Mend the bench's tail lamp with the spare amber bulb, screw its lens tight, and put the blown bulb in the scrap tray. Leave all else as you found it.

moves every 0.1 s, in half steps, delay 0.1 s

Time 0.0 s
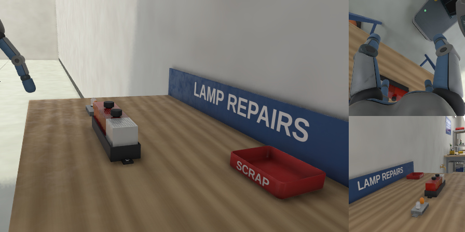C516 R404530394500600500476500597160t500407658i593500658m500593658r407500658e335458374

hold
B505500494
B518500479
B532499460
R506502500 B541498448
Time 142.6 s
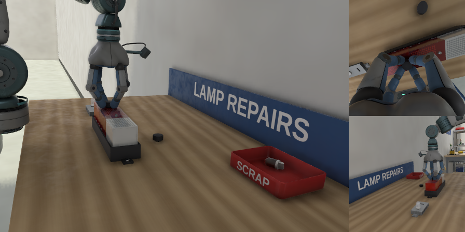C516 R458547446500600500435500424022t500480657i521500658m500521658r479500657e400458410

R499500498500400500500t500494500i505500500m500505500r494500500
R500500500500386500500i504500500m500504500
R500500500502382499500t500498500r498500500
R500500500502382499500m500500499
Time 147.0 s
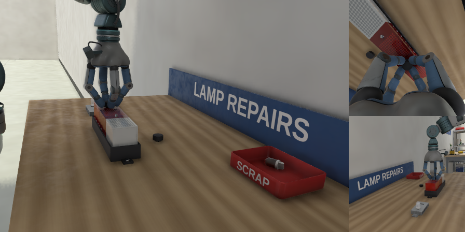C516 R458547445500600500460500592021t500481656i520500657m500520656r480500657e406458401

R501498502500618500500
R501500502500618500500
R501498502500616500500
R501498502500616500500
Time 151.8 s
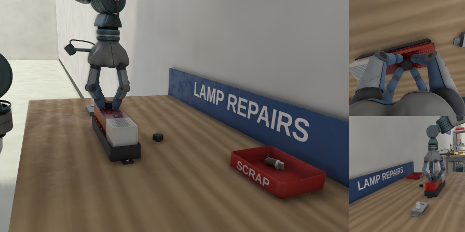C516 R458547446500600500549500587034t500473658i526500658m500527658r474500657e405458402

R500500500500382500500
R500498500500382500500
R500498500500380500500
R500500500500380500500
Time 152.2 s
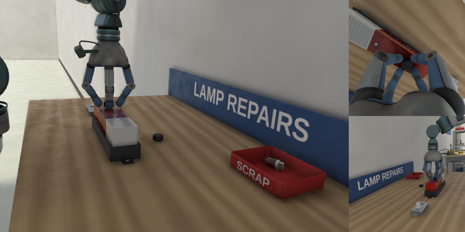C516 R458547446500600500466500594034t500473658i526500658m500527658r474500657e405458402

R500502500500382500500
R500500500502382499500
R500498500502382499500
R499500498499382498500
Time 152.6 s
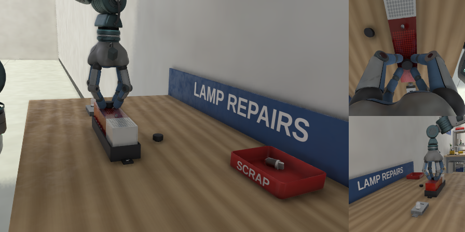C516 R458547446500600500407500536034t500473658i526500658m500527658r474500657e406458401

R500500500499388498500
R500500500500428500500
R499500498500472500500
R500500500
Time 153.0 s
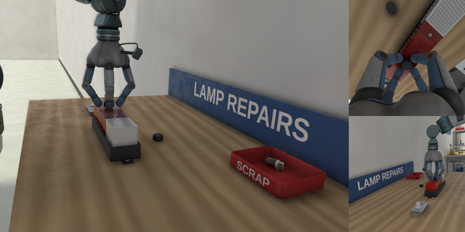C516 R458547445500600500404500473034t500473658i526500658m500527658r474500657e406459401

hold
hold
R500500500500502500500t500505500i495500500m500494500r504500500
R500500500500504500500
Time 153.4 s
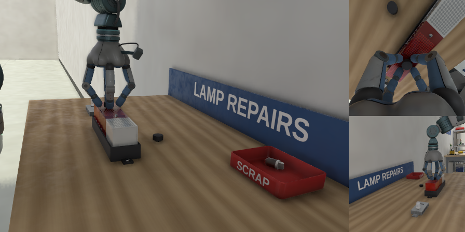C516 R458547445500600500404500473034t500473658i526500658m500527658r474500657e406459401

R500500500500510500500t500505500i495500500m500494500r504500501
R500500500500516500500t500505500i494500500m500494500r504500501
R500500500500532500500t500505500i494500500m500499499r505500500
R500500500500552500500t500500499i499500500r503500500
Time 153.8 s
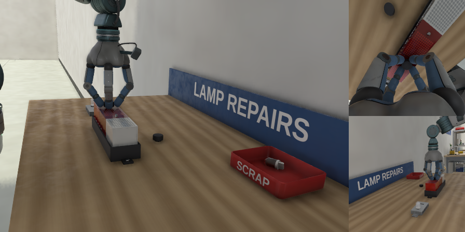C516 R458547445500600500402500482024t500479658i522500658m500522659r478500658e406459401

R500502500500580500500t500516491i476500486m500473485r524500486e503502497
R500502500500602500500t500530480i456500465m500453465r544500466
R500500500500614500500t500540469i446500444m500444445r554500446
R500500500500616500500t500538470i447500446m500446446r553500447
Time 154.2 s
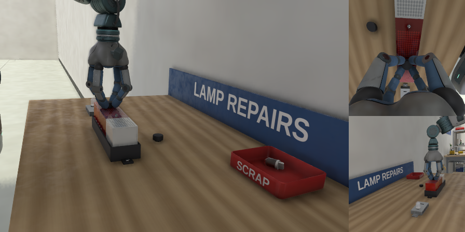C516 R458547445500600500409500541020t500481656i519500657m500520657r480500657e406459400

R500498500500616500500
R500498500500616500500
R500498500500616500500
R500498500500616500500
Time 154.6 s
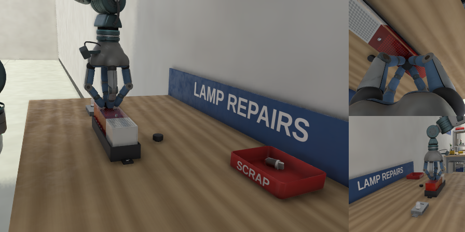C516 R458547445500600500470500595019t500481656i519500657m500519657r481500657e406458401

R500498500500618500500
R500498500500618500500
R501498502500616500500
R501498502498616501500e503500501
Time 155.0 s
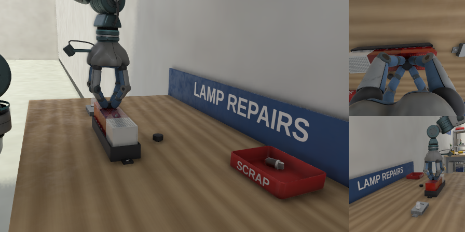C516 R458547445500600500551499586019t500481656i519500657m500519657r481500657e405458402

R503498501498616501500
R502498499500616500500
R502498499500616500500
R502498499500616500500
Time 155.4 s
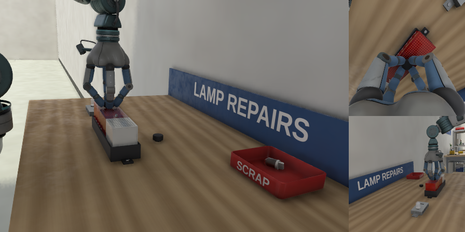C516 R457547445500600500595500530019t500481656i519500657m500519657r481500657e405458402

R502498499500618500500
R502498499500618500500
R502498499500618500500t500537472
R502498499500616500500
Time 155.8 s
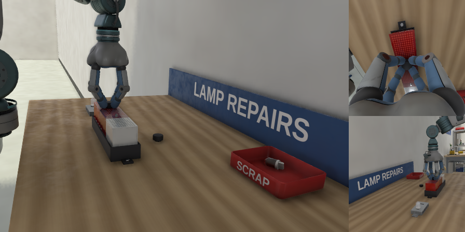C516 R458547446500600499581500441019t500481656i519500657m500519657r481500657e404458404

R502498499502616499500
R502498499502618499500e495500504
R502498499500618500500
R502498499500618500500
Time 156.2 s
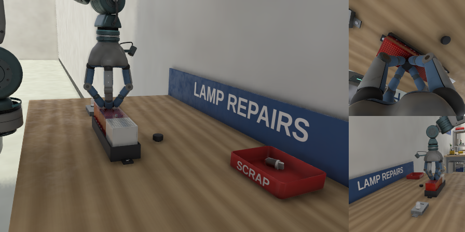C516 R458547446500600500510500401019t500481656i519500657m500519657r481500657e402458406

R502498499500618500500
R502498499502612499500
R500498500500574500500
hold
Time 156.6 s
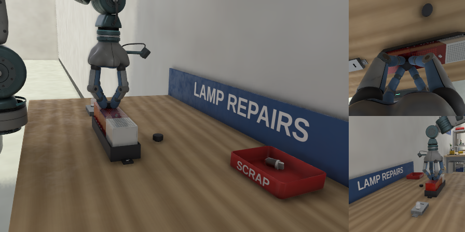C516 R458547446500600500438500422019t500481656i519500657m500520657r481500657e401458408

hold
hold
Rt500520488i467500477m500467478r533500478
Rt500501500i499500500m500501500r499500500
R500498500502506499500t500498500i502500500m500502500r498500500
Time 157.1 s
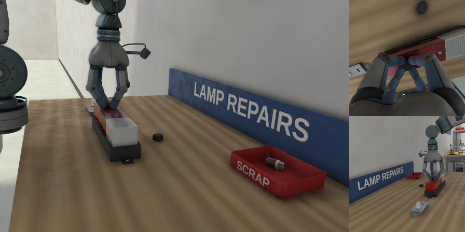C516 R458547446499600499435499424020t500481656i519500657m500520657r481500657e401458409

Rt500496500i504500500m500504500r496500500
Rt500489500i511500499m500510499r490500499
Rt500486500i514500499m500512499r487500499
R500500500t500491501i510500500m500509500r490500500
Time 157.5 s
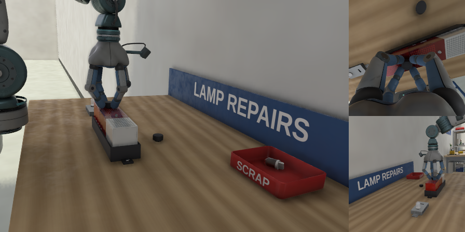C516 R458547445500600500433500426030t500476656i524500658m500525658r476500657e400458409

Ri504500500m500504500r496500500
R500494500500490500500
R500484500500470500500
R506474498500442500500
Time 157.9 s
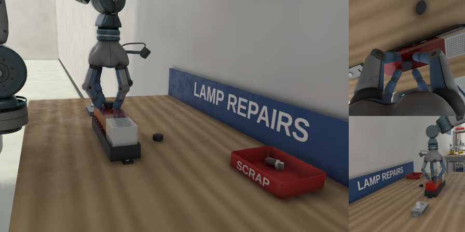C516 R458546446500600500434500425047t500467657i533500657m500533657r467500657e400458409

R516470496500414500500e514500486
R532476493500396500500e526500489
R547488489500390500500e537500500
R556498488500386500500e543502506
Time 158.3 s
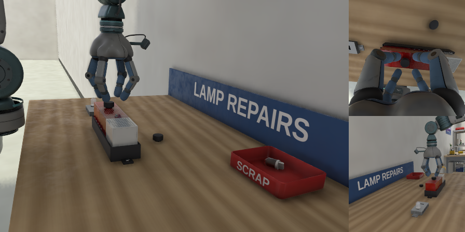C516 R461541445500600500484500401047t500467657i533500657m500533657r467500657e403458406

R559502487500384500500
R561500486500384500500
R561500486499384498500
R559502487501384497500
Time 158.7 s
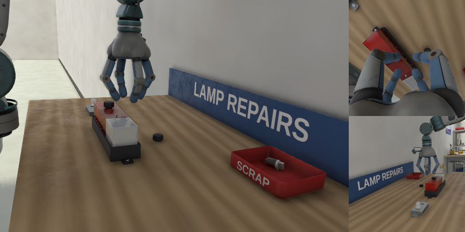C516 R473541442499600500562500422047t500467657i533500657m500533657r467500657e412459408

R557502487502384499500
R554506489500386500500
R548514491499384498500
R537522491499384498500
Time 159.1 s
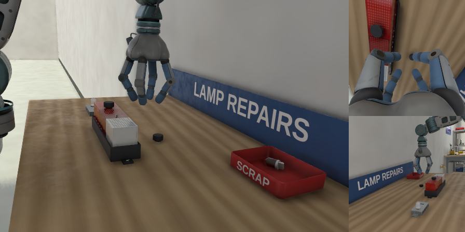C516 R485541439499600500600501493047t500467657i533500657m500533657r467500657e421462409

R529530492499384498500
R522536495500392500500
R513538499500404500500
R506534500500424500500e512514493
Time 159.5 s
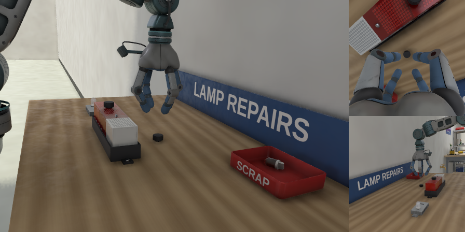C516 R492547438500600500573500568047t500467657i533500657m500533657r467500657e428465410

R502524499501446497500
R499516498501468497500
R498508501500484500500
R501504502500492500500
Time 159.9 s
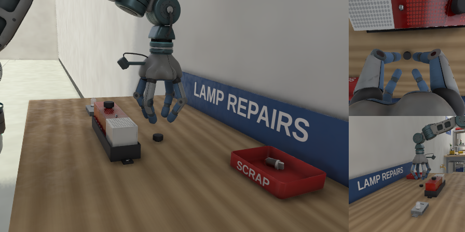C516 R493553437500600500539500592047t500467657i533500657m500533657r467500657e429467409

hold
R499500498500500500500
hold
hold
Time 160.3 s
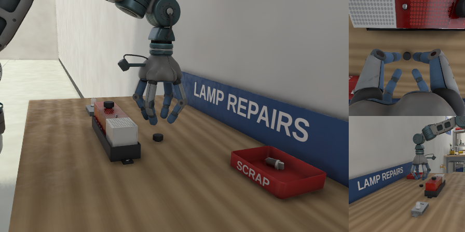C516 R493553437500600500536500593047t500467657i533500657m500533657r467500657e430467409

R500516500
R500534500
R500548500
R499550498
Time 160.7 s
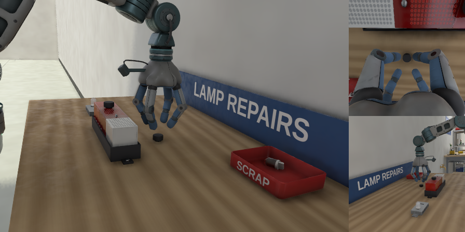C516 R493558437500600500536500593047t500467657i533500657m500533657r467500657e431468409

R499540498
R500528500
R500516500
R500508500
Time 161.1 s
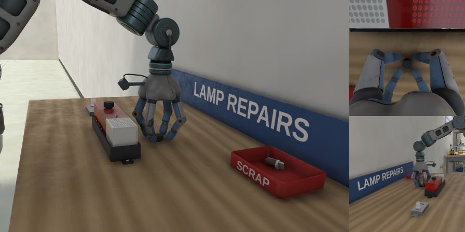C516 R493566437500600500536500593047t500467657i533500657m500533657r467500657e433470410

hold
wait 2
Rt500505500i496500500m500496500r504500500
hold
Ri496500500m500496500r504500500
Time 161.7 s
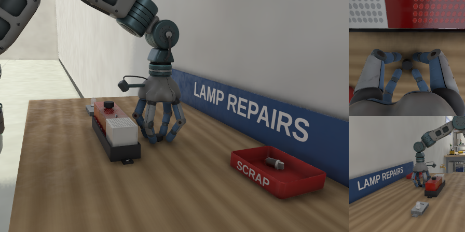C516 R493566437500600500536500593044t500469657i532500657m500532657r468500657e433470410

Rt500505500i496500500m500496500r504500500
Rt500505500i496500500m500496500r504500500
Ri496500500m500496500r504500500
Rt500505500i496500500m500496500r504500500
Rt500505500i496500500m500496500r504500500
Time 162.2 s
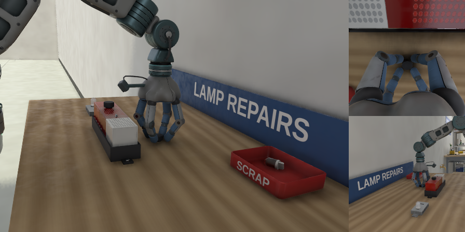C516 R493566437500600500536500593032t500476657i526500657m500526657r474500657e433470410

Rt500505500i496500500m500496500r504500500
Rt500505500i496500500m500496500r504500500
Rt500499500i496500500m500501500r504500500
Rt500499500i501500500r504500500
Rt500505498i495500498m500493497r505500498
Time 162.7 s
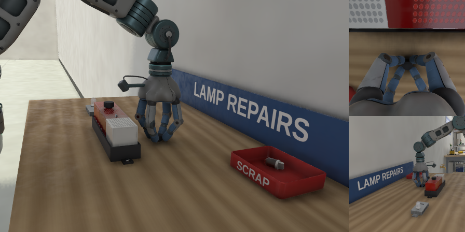C516 R493566437500600500536500593025t500480658i522500658m500524658r479500658e433470410

Rt500513494i483500492m500481492r516500492
Rt500519490i473500485m500472485r524500485
Rt500515493i479500489m500478489r520500489
R500492500500496500500t500514493
R500476500500490500500r518500490
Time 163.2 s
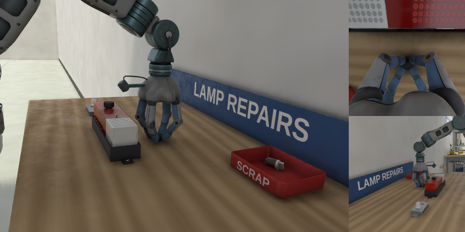C516 R493566437500600500536500593021t500482657i521500657m500522657r481500656e433470410

R500450500500468500500
R500426500500438500500
R495414498500414500500t500515493i478500488m500477488r520500489
R490414496500404500500t500516491i475500486m500474486r523500487
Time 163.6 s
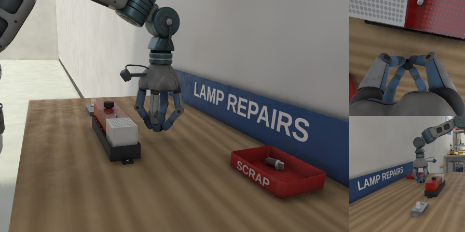C516 R492557437500600500513500599021t500482657i521500657m500522657r481500656e430468409

R476426488500398500500t500518490i473500484m500472484r525500485
R457446479500396500500t500519490i471500483m500471483r526500484
R439466471498398501500t500519490
R427482463498400501500
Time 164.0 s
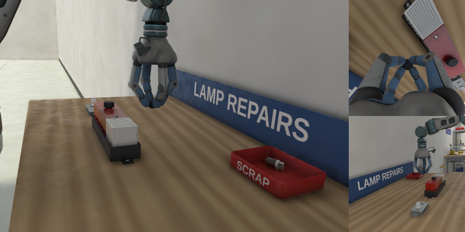C516 R487542435500600500444500583020t500482657i521500657m500522657r481500656e423464404

R425494464500408500500
R432498465500420500500
R446506473499432503500
R462518481499440503500
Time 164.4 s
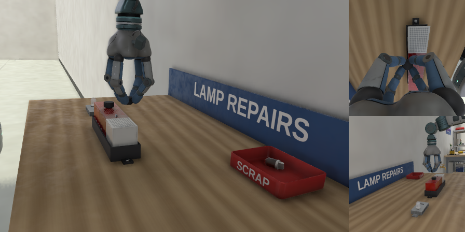C516 R472539428501600500405501532020t500482657i521500657m500522657r481500656e409460395

R478526489501450502500
R489524494500464500500
R497516499500480500500
R500508500500492500500
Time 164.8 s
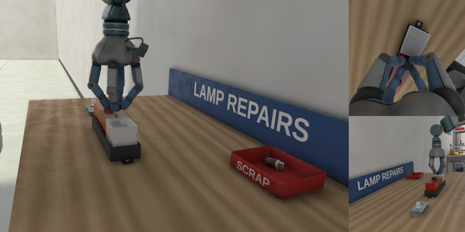C516 R467543425500600500400500496020t500482657i521500657m500522657r481500656e405459392

hold
R500500500
hold
Rm499470483
hold
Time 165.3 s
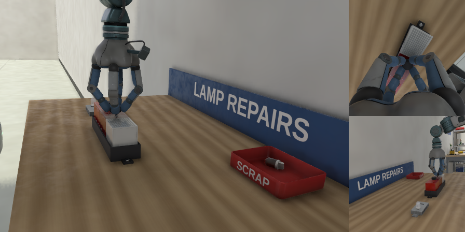C516 R467545425500600500400500492020t500482657i521500657m500522657r481500656e405459393

R501500502500504500500
R503502501500512500500
R503506501500524500500
R503508501500536500500
R502508499500560500500
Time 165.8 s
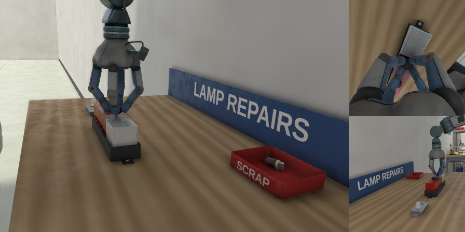C516 R467545425500600500400500501020t500482657i521500657m500522657r481500656e406459393

R501504497500588500500e503504497
R499504498500610500500
R499504498500618500500
R499504498500618500500
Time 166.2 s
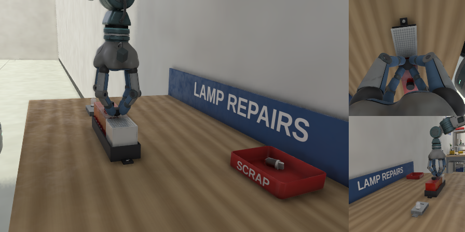C516 R467546425500600500417500555020t500482657i520500657m500522657r481500656e406460393

R499504498500618500500
R499504498500618500500m499470482r526501485
R499504498500618500500
R499504498500618500500
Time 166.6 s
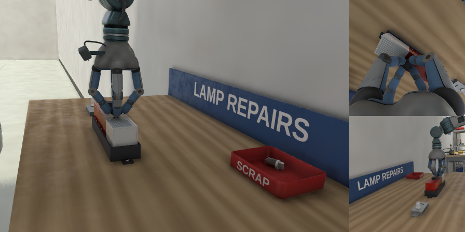C516 R467546424500600500486500599020t500482657i520500657m500522657r481500656e406459393

R499504498500618500500
R499504498500618500500
R500504500500620500500
R500504500500620500500e500500500
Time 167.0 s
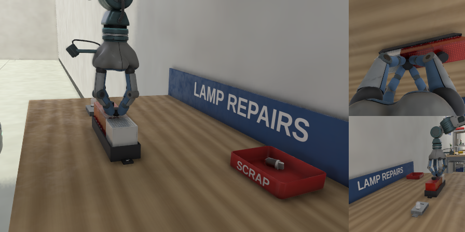C516 R467546424500600500556500583020t500482657i521500657m500522657r481500656e405459394

R498504501500618500500
R500504500500618500500
R500504500501618502500
R500504500501618502500
